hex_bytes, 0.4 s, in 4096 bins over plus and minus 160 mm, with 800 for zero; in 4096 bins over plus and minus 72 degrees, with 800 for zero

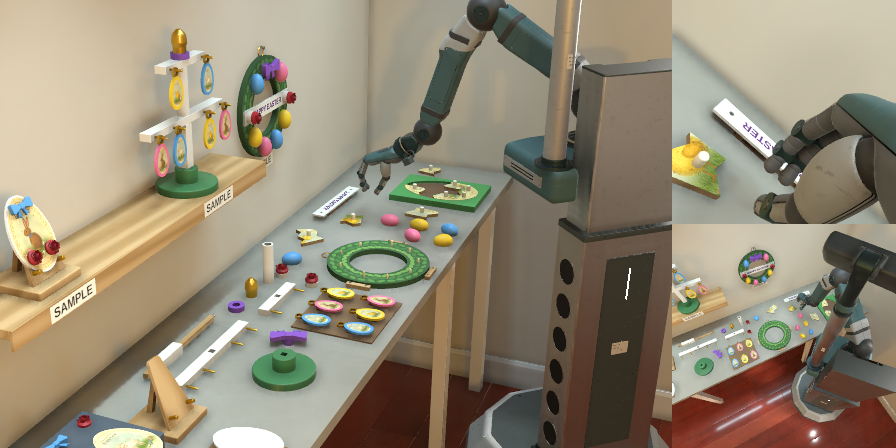R 104 959 2551, -17 98 9, -89 -20 42, 18, tips 15 30 125, 24 63 126, 7 63 125. Base. Camera 1046, 0 39 92, 100 -1 0

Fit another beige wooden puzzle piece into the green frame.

A269068D990781279CD05800800800800800800800800800800800800
